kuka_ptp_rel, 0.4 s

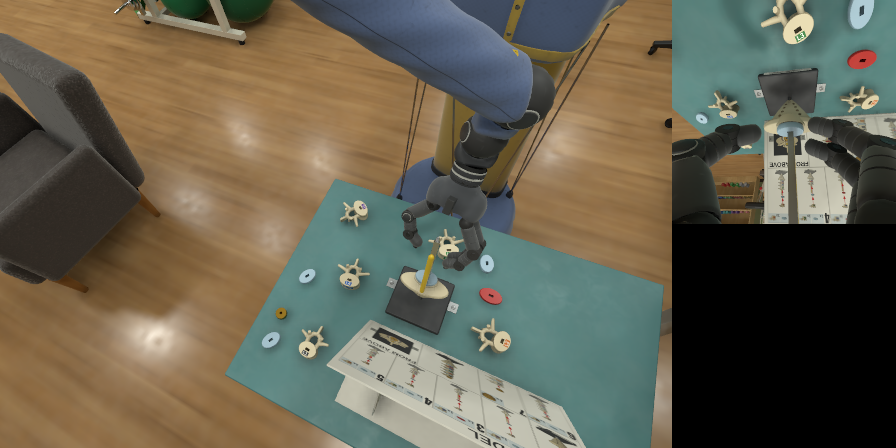R joints 101 -6 -123 120 -71 -32 126, 595 131 154, 50 1 -87, 1 100 2, 55, tips 0 -39 163, 15 38 166, -15 38 165. Torso joints 752. Base. Camera 927 216 871, -34 -36 -87, -57 81 -11

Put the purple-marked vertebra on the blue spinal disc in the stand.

PTP_REL {A1 2.20, A2 -0.77, A3 -5.71, A4 6.81, A5 -1.10, A6 0.74, A7 18.78}
GRIP(55.4)
SET_thumb({thumb_x 0.0, thumb_y 0.4, thumb_z 1.4})
SET_torso({t1 -0.8})
